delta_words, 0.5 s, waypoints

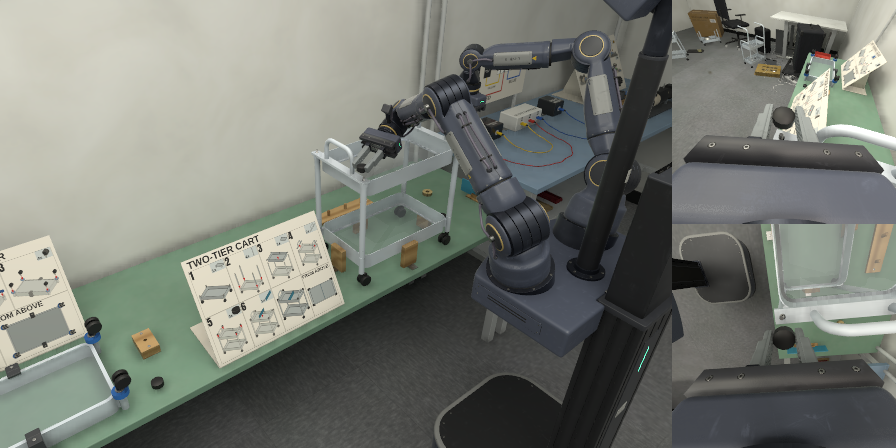R 398 664 1558, 0 100 0, -60 0 80, 31. L 69 661 1305, -57 37 -74, -79 0 61, 31. Base. Camera 1791, 0 55 84, 100 1 0

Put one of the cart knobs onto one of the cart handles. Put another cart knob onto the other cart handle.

R left 3 down 6 near 4 close 31 L right 1 down 7 away 3 cw 1 close 30 B500500500
